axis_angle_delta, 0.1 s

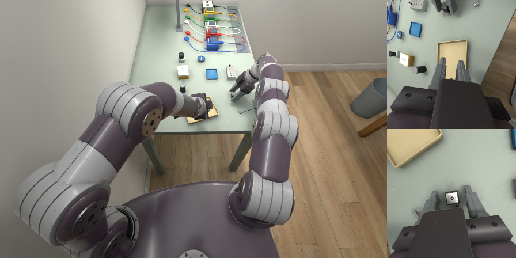R 596 -335 28, 8 45 -89, 98 -19 -1, 54. L 478 -157 122, 53 -41 -74, -82 0 -58, 24. Camera 10 -15 740, 51 -10 -86, -19 -98 0

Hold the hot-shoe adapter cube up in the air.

right position: 0.0 -0.1 0.0; rotation: 0.67 0.74 0.01 0.1; gripper: 2.0
left position: 0.0 0.0 0.0
